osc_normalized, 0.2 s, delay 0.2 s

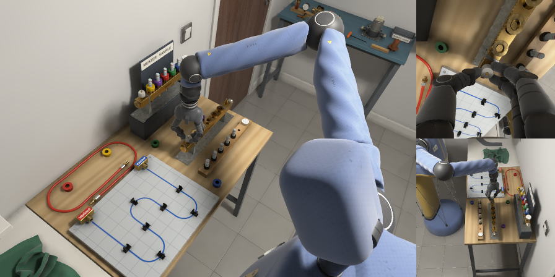R 734 -290 133, -1 0 -100, -76 -65 1, 15, tips 0 -19 176, 15 19 178, -15 18 178. Camera 85 301 1118, 45 -49 -75, -67 -74 9

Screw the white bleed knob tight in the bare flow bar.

[0.004, -0.010, -0.001, -0.010, -0.002, -0.565, 0.99, 0.000, 0.000, 0.000, 0.000, 0.000, 0.000, 0.000, 0.000, 0.000]
